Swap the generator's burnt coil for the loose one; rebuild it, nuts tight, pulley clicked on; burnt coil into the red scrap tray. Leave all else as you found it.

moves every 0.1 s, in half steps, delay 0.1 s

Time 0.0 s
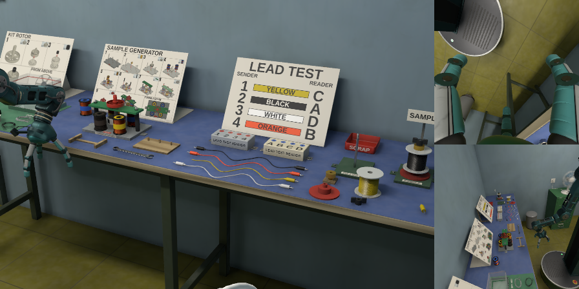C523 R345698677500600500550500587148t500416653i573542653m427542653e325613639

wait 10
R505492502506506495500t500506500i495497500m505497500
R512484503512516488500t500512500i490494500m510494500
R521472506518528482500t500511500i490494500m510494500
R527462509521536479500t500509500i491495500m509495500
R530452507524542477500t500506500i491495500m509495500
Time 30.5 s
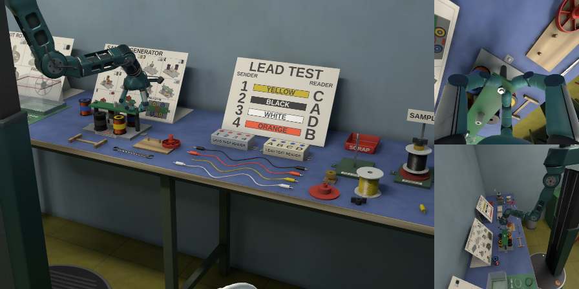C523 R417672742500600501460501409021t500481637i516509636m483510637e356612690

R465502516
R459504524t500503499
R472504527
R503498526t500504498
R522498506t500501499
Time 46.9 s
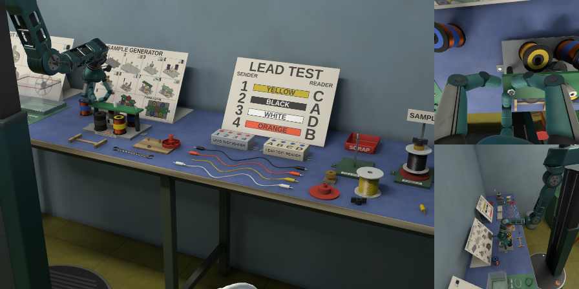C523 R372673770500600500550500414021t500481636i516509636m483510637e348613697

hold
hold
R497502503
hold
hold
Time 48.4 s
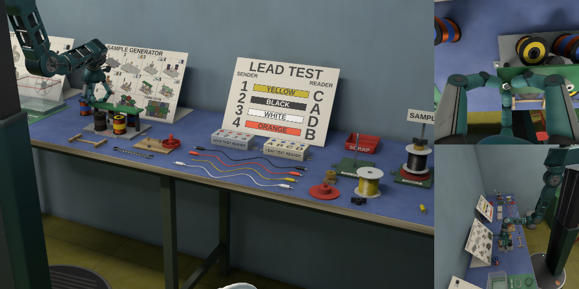C523 R372673768500600500550500414021t500481636i516509636m484509636e348613696

R522500506
R526500489
R508500477
R484500473m502499499
R466500476
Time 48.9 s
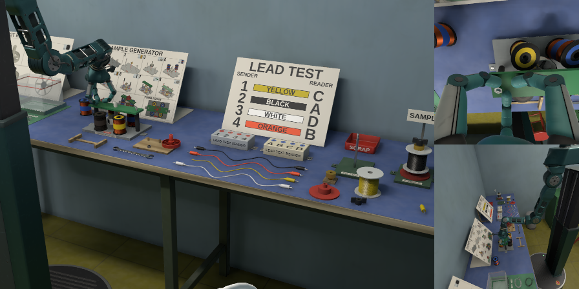C523 R376673767500600501550501414021t500480637i516509636m483510637e348613695

R459502480t500502499
R466502497t500504499
R484498525t500503499
R497500540t500501500
R507500546
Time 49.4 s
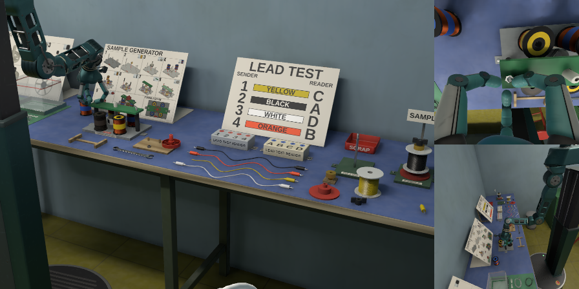C523 R369672767500600500550500414023t500482636i519511638m484509636e347613695

R516502529i496498498
R528500503
R534498482
R538498473m501499500
R519498470
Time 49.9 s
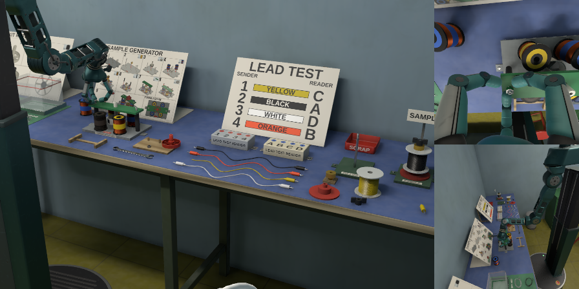C523 R374673769500600500550500414023t500482636i516509637m481511638e350612698

R490502472m503499499
R467502478
R453504482m500500499
R459504495
R481498520t500503498
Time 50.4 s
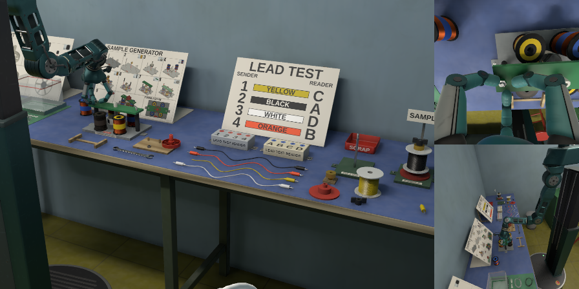C523 R370673765500600500550500414021t500480637i516509637m484509636e346614692

R500498537t500500499
R509500547
R517502533t500499501
R526502505i497498498
R534498482i499500499
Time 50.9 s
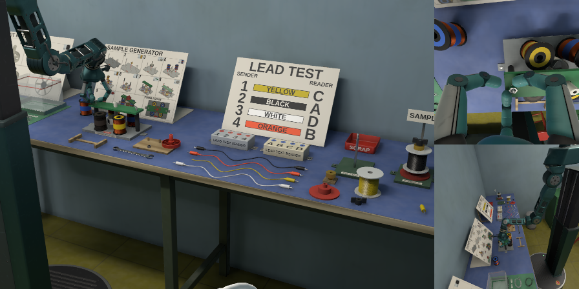C523 R372673772499600500550500414022t500481636i516509637m483510636e349612698

R538498471m502499500
R519498470m504497499
R488502472i500500501
R467502480
R455504481t500503498
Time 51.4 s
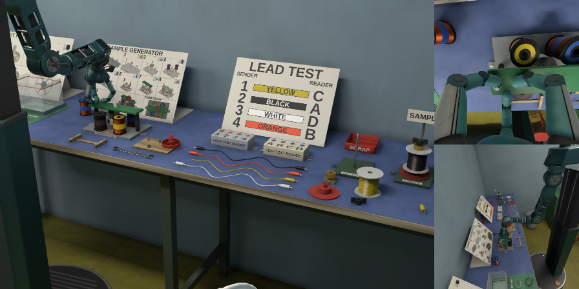C523 R375672766500600501550501413023t500478638i516509636m484509636e347613694

R462502496
R483498519
R508498523
R523500516i498499498m499500500
R519502509t500500501
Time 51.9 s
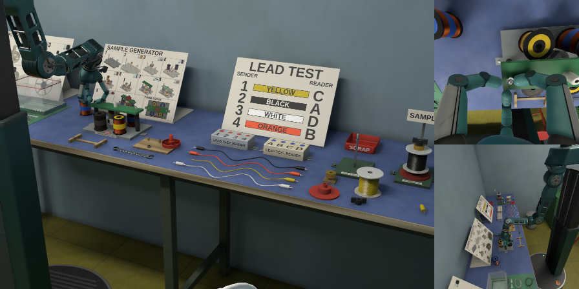C523 R371672767500600500550501414021t500482636i518510638m484509636e347613695

hold
hold
hold
Rt500505500i496498501m504497500
hold
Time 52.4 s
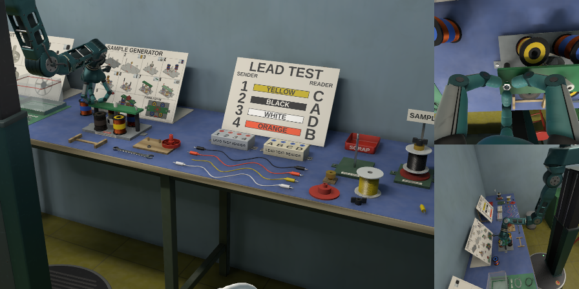C523 R372672768500600500550500414020t500482637i516509636m484509636e348613696

Rt500505499i496498500m504497500
Rt500500499
Rt500504497i494497496m505497496
Rt500508494i488493490m512493490
Rt500512491i485491486m515491486
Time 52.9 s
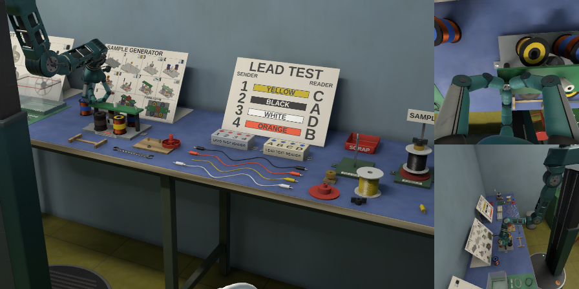C523 R372673768500600500550500414009t500487636i511506636m489507636e348613696

Rt500511492i486492488m514492488
R500500500500484500500t500510493i487492490m513492490
R500500500500458500500
R500498500500436500500t500510493m513492490
R500498500500426500500t500511493i486491489m514492489
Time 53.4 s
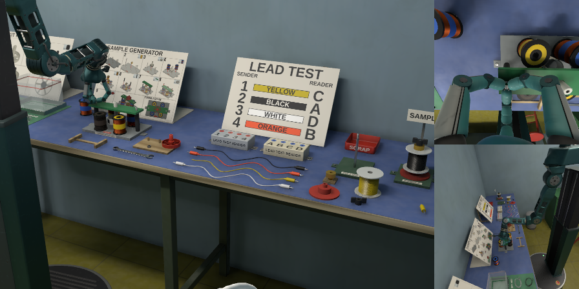C523 R372673768500600500566500425007t500488635i510506634m490506634e350612699

R502498499500424500500
R500498500500426500500
R500496500500444500500
R500498500500472500500t500510493i487492490m513492490
R500498500
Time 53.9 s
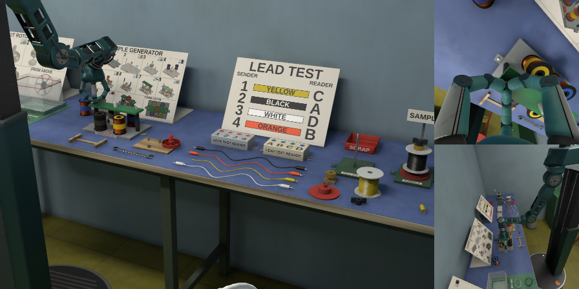C523 R372672768500600501596500474007t500488635i510506634m490506634e355608707

R499500498498500501500t500509493i488492490m512493490
hold
R500500500
R500490500500500500500
R500474500
